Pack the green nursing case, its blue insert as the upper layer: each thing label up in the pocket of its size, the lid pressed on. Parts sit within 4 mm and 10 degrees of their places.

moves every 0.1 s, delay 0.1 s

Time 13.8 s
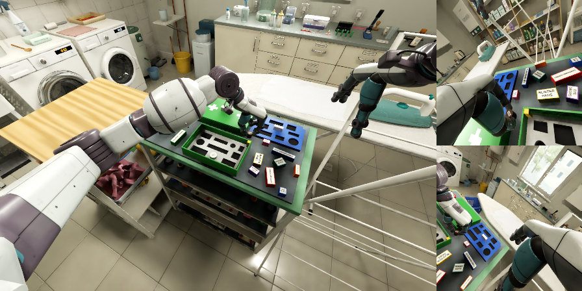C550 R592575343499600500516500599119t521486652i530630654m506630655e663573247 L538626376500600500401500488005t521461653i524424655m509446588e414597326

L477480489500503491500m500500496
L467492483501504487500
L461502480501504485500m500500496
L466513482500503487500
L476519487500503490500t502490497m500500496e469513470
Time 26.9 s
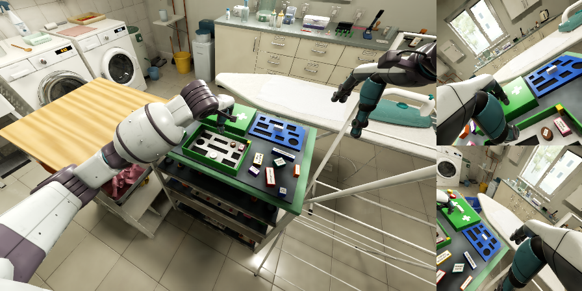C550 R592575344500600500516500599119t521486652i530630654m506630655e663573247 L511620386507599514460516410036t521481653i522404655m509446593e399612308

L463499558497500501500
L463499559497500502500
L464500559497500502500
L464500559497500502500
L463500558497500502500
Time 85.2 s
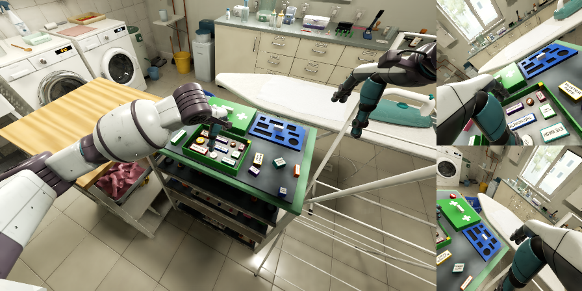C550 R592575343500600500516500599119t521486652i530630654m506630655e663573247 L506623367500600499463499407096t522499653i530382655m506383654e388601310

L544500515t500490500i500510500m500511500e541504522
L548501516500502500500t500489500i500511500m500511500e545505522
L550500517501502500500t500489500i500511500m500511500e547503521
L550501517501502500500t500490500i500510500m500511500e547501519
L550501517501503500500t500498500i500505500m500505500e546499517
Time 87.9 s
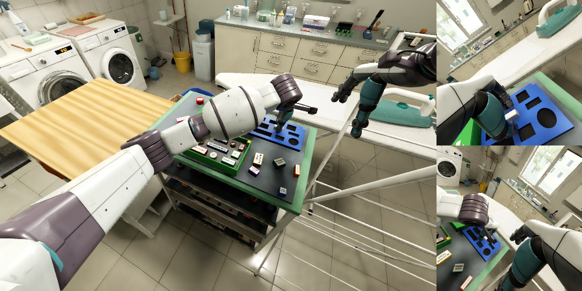C550 R592575343500600500516500599119t521486652i530630654m506630655e663573247 L573630389500600499454500411035t522471653i530415655m506415654e454601330

L500504500t499496500i500505500m500505500
L500503500t500495500i500505500m500505500
L500503500t500495500i500505500m500505500
Lt500495500i500505500m500505500
Lt500495500i500505500m500505500
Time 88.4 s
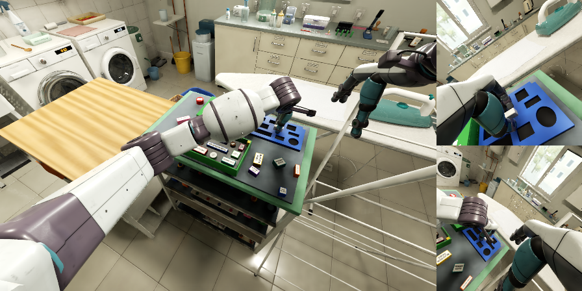C550 R592575343500600500516500599119t521486652i530630654m506630655e663573247 L573632389500600499454500411021t522464653i530423655m506423654e454602329

Lt500495500i500505500m500505500
Lt500495500i500501500m500499500
Lt500499500i500502500m500501500
Lt501491497i500507497m500504498
Lt502483494i500513495m500507497
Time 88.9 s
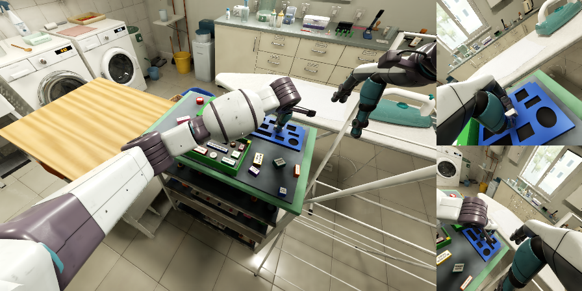C550 R592575343500600500516500599119t521486652i530630654m506630655e663573247 L573632389500600499454500411012t522459654i530427655m506426655e454602329

Lt502477492i500516494m500508497
L500498500
L500491500e499493504
L500482500m501507497
L500470500t502477492
L498463499
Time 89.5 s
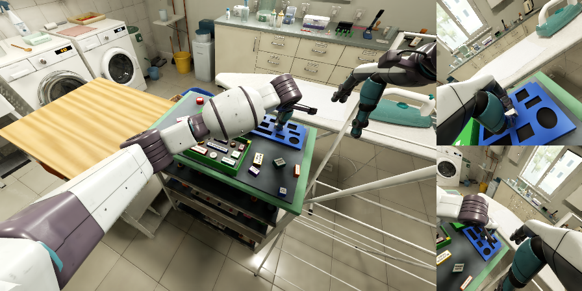C550 R592575343500600500516500599119t521486652i530630654m506630655e663573247 L573627389500600500454500411008t522458653i531429654m506428654e454598331

L492461497
L483465493e486487507
L471476488500500500500e472495503
L459488484501500499500e460504497
L448497479e448511490
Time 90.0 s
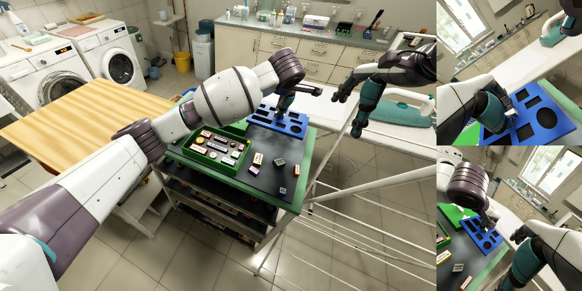C550 R592576343499600500516500599119t521486652i530630654m506630655e663573247 L566611386501600500454501411008t522458653i531429654m506428654e447594334

L440499476500500499500e441511485
L437500475500500499500e437509481
L437500474500500499500e436507477
L438501474500500499500e437504474
L440501476500500499500e439500472
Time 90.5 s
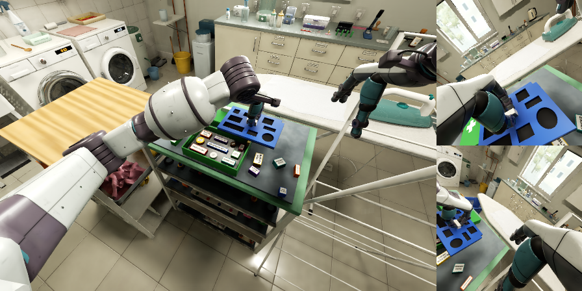C550 R592575343499600500516500599119t521486652i530630654m506630655e663573247 L532610373504600503454505412008t522458653i531429654m506428654e408600322

L448502479e447498474
L459504483499500500500e458497477
L473506489499500500500
L484505494
L493503498
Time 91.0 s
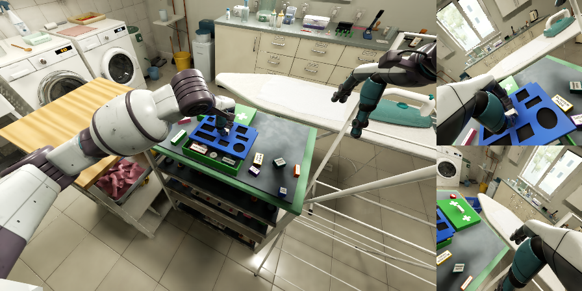C550 R592575343499600500516500599119t521486652i530630654m506630655e663573247 L510611364506600504454506412008t522458653i531429654m506428654e389599312

hold
L500500500
hold
L499500500
L498505500501499500500t503477492
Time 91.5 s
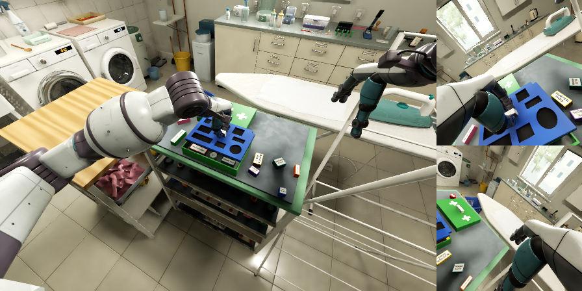C550 R592575343500600500516500599119t521486652i530630654m506630655e663573247 L508612363506600503454505412008t522458653i531429654m506428654e387599311

L497511500502497499500
L497513500
L498513500
L499512500
L499510500
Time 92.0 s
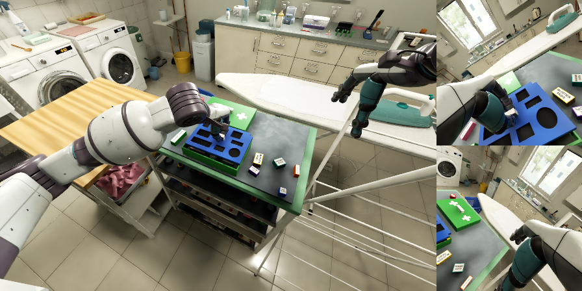C550 R592575343500600500516500599119t521486652i530630654m506630655e663573247 L507618364506600505456507410008t522457653i531429654m506428654e386601307

L496505499
L493502497
L492500496
L493500496
L497501498501500502500
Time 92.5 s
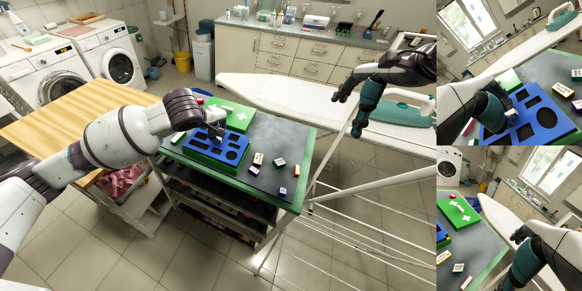C550 R592575343499600500516500599119t521486652i530630654m506630655e663573247 L504620362506600505456507410008t522457653i531429654m506428655e383602305

L500503499501500504500
L502504500499500504500
L502505501497500503500
L502505502496500502500
L502504502497500502500
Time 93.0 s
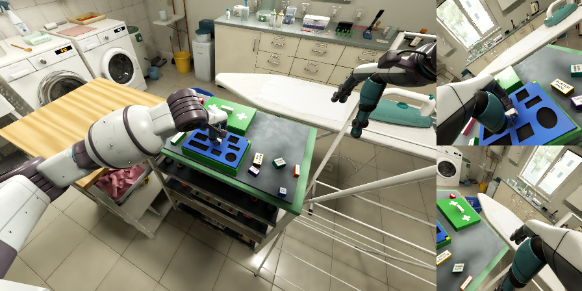C550 R592575343500600500516500599119t521486652i530630654m506630655e663573247 L504623363501600503456503410008t522457653i531429655m506428655e385602307

L502502501
hold
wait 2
L500500500t502489496i499508497m500504498
L500501500t500499500i500501500m500501500
Lt500501500i500499500m500499500
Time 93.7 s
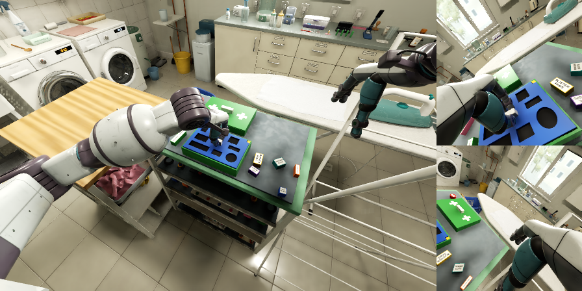C550 R592575343500600500516500599119t521486652i530630654m506630655e663573247 L505623363500600502456501410009t522458653i531429655m506428655e386602307

hold
Li500499500m500499500
Lt500500499i500499500m500498500
Lt500504500i500495500m500495500
L500499500t500506500i500493500m500494500
L500497500
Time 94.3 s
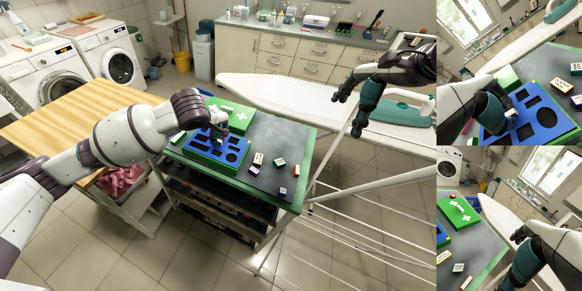C550 R592575343500600500516500599119t521486652i530630654m506630655e663573247 L505624363500600502456501410018t522462653i531424655m506423655e386602307

L500494500t500501500i499497500
L500491500i499500500e500494505
L500488500e500492506
L500487500499500500500
L500489500498500500500
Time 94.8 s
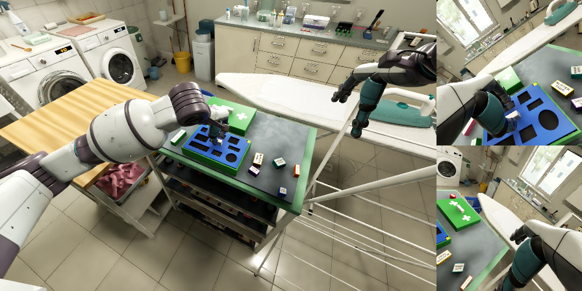C550 R592575343500600500516500599119t521486652i530630654m506630655e663573247 L505619363500600502456501410023t522464653i530421655m506420655e386600309

L500493500498500500500
hold
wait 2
Lt500501500i500497500m500501499
Lt499511503i498485503m500509493
Lt499529503i496468503m501523472
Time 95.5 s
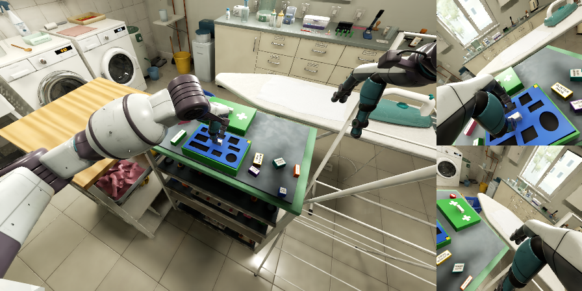C550 R592575343500600500516500599119t521486652i530630654m506630655e663573247 L505617363500600499456500410024t522464653i530420655m506420655e387599310

Lt500541499i494463499m502523453
Lt501537496i494468494m502513452
Lm501503473
Lm501501490
Lm500500495
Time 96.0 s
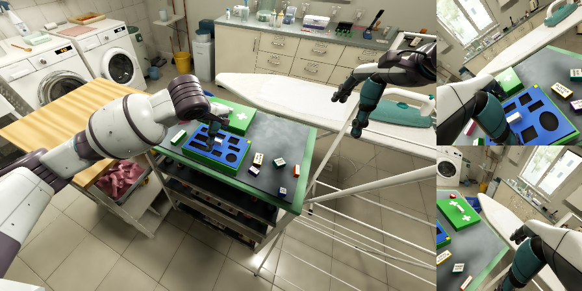C550 R592575343500600500516500599119t521486652i530630654m506630655e663573247 L505617363500600499456500410079t522511653i522378655m508446598e387599310

Lm500499496
L500499500t499493501i499503500
L500497500t499489501i499506500
L500495500t500488501i500508500
L501495500t500489500i500505498
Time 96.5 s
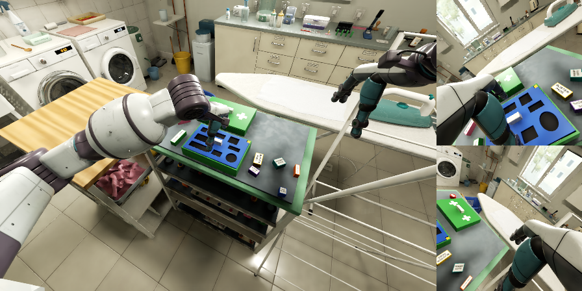C550 R592575343500600500516500599119t521486652i530630654m506630655e663573247 L505616363500600500456500410072t521507653i521383656m508446593e387599311

L503497499500502500500t500490500i500503498
L509499497500505500500t500489500i500504499
L517500494500509500500t500489500i500507500
L526500491500513500500t500489500i500510500
L535500488500518500500t500490500i500510500
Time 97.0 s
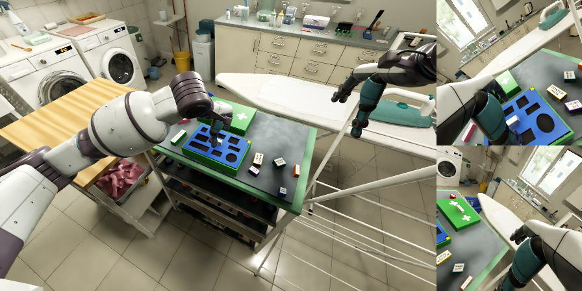C550 R592575343500600500516500599119t521486652i530630654m506630655e663573247 L509615361500600500449499414050t521489653i522392655m508446593e390599312

L543499485500522500500t500490500i500510500
L546500484500524499500t500491500i500510500e527499517
L547500484500525499500t500491500i501511500e529498517
L547500483499525499500t500501500i500502500
L548499483499525499500t501494499i501509499m500500498
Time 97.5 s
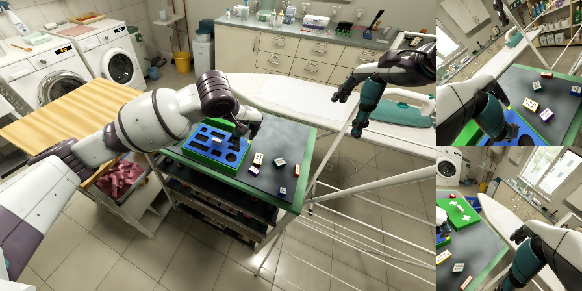C550 R592575343500600500516500599119t521486652i530630654m506630655e663573247 L531615353499600500419499442027t521474653i522408655m508446593e403599320

L548500483499525499500t500501500i500503500m500500501
L548500484500525499500t500497500i500503500m500500501
L548500484500525499500t500496499i500504499m500500501
L548500484500525500500t500501500i500501500
L545500485499523500500t500501500
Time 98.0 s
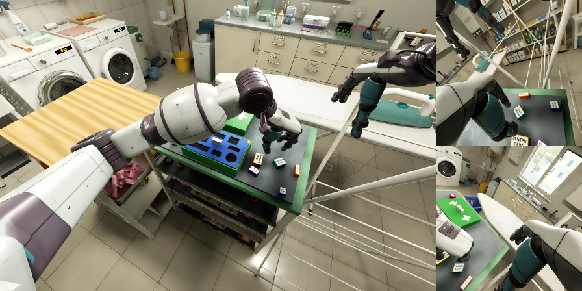C550 R592575343500600500516500599119t521486652i530630654m506630655e663573247 L560615342499600500400499491019t522470653i523415654m509446593e431597330

L539500487499520499500t500493499i501507499m500500498
L530500489500516499500t500501500i500499500m500499500
L521499493500511499500t500500501m500500501
L512501496500506499500i499496501m500500501
L505507498
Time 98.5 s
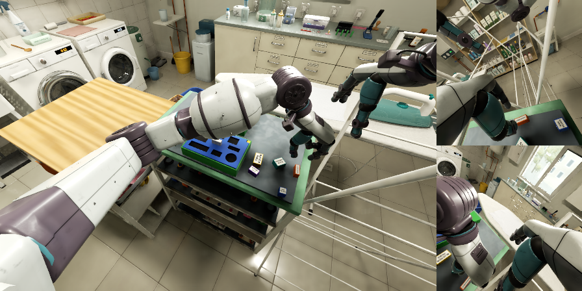C550 R592575343500600500516500599119t521486652i530630654m506630655e663573247 L576614337499600500402499520020t521470653i523415654m509445593e446595333

L501513499500501500500
L500520500
L500524500e495508495
L500521500
L500514500
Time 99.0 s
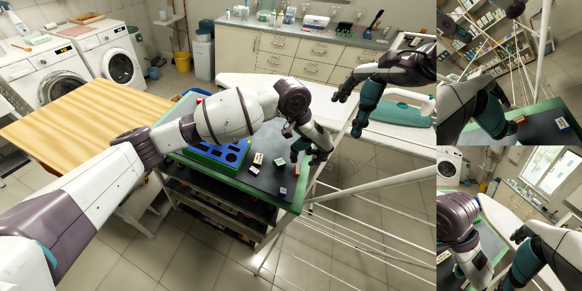C550 R592575343500600500516500599119t521486652i530630654m506630655e663573247 L578624336499600500403499523020t521470654i522414655m509446593e446599331

L499507500
hold
L500500500
hold
hold
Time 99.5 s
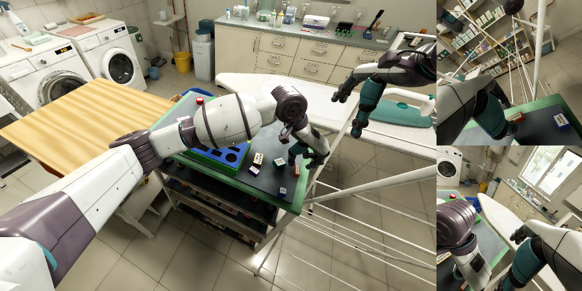C550 R592575343500600500516500599119t521486652i530630654m506630655e663573247 L578627336499600500403499523020t521470654i522414655m509446593e446600330

L500510500t500497500i500502500
L500519500500499500500t500494500i501505500
L499519500t500493500i501506500
L500512500t500494500i501506500
L500507500t500495500i501506500
